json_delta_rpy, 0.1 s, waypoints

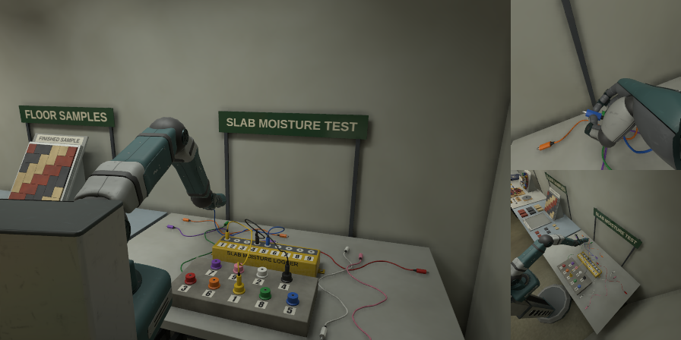R 844 -13 109, 61 51 -61, 64 -77 1, 2, tips 18 34 107, 19 56 110, 6 45 62. Base. Camera -420 -315 597, 96 9 -25, 9 -100 0

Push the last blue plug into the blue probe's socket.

{"arm": {"position": {"x": -40.9, "y": -26.0, "z": 105.8}, "rotation": {"roll": -0.8, "pitch": 0.7, "yaw": 1.3}, "grip": 0.00, "thumb": {"thumb_x": 3.0, "thumb_y": 27.0, "thumb_z": -20.0}, "index": {"index_x": 6.0, "index_y": -25.0, "index_z": -22.0}, "middle": {"middle_x": 0.0, "middle_y": -0.7, "middle_z": 0.3}}}
